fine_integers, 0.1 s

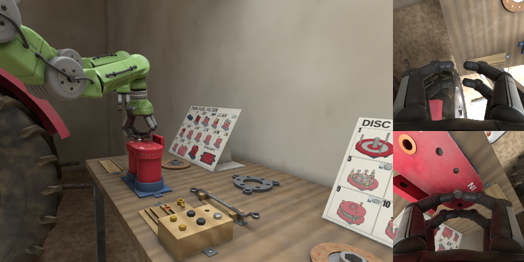R 490 95 957, 9 11 -99, -75 66 0, 11, tips 18 -14 131, 18 13 131, -18 6 130, -18 -6 130. L 529 458 1032, 0 0 -100, -24 -97 0, 15, tips 19 15 131, 18 -16 131, -18 -15 131, -18 16 131. Base. Camera 195 -734 1109, 54 83 -14, 84 -54 2
48991,9498,95664,-12388,27515,912,1085,1786,-1352,13126,1842,1332,13135,-1842,553,12990,-1842,-607,12974,52891,45834,103179,31153,-3738,-64,1504,1865,1549,13070,1842,-1555,13098,-1842,-1540,13058,-1842,1565,13083,0,0,0

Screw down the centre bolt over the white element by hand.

49018,9481,95583,-12388,27535,869,0,1803,-623,12689,1842,91,12457,-1842,-289,12484,-1842,238,12469,52883,45816,103196,31154,-3737,-63,1511,1865,1589,13070,1842,-1557,13091,-1842,-1469,13062,-1842,1575,13076,1,-11,-1
